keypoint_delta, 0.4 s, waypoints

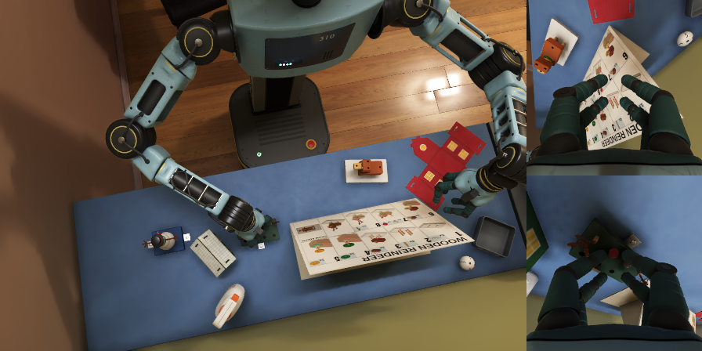R -13 1097 36, 22 96 -15, 56 0 83, 20, tips 18 -18 131, 19 18 131, -19 18 131, -19 -18 131. L 459 898 104, -18 96 -20, 67 -3 -74, 17, tips 18 17 131, 19 -16 131, -19 -17 131, -19 16 131. Base. Camera 1869, 0 98 18, 100 0 0

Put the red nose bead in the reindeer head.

R500502500509499510492499486t500509500i500493500m500490500r500510500 L500500500497500503503500497i500500500m500500500r500501500
